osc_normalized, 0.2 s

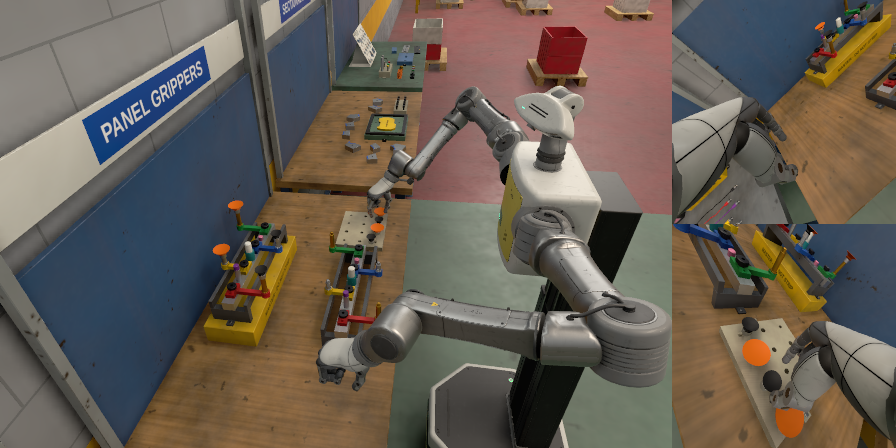R 534 -429 86, 0 -1 -100, 84 54 0, 31, tips 13 18 134, 16 84 135, 7 47 80, -11 44 71. L 502 550 334, 0 0 -100, -98 20 0, 26, tips 14 -21 134, 16 -80 136, 7 -47 80, -11 -44 71. Base. Camera 372 1093 1134, 18 -79 -58, -98 -19 -5

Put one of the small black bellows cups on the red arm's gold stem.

[-0.002, -0.004, -0.011, 0.000, 0.000, 0.000, 0.39, 0.000, 0.000, 0.000, 0.000, 0.000, 0.000, 0.000, 0.000, 0.000, 0.000, 0.000, 0.000, 0.002, -0.001, 0.000, 0.000, 0.000, 0.000, 0.49, 0.000, 0.000, 0.000, 0.000, 0.000, 0.000, 0.000, 0.000, 0.000, 0.000, 0.000, 0.000, 0.000, 0.000, 0.000]
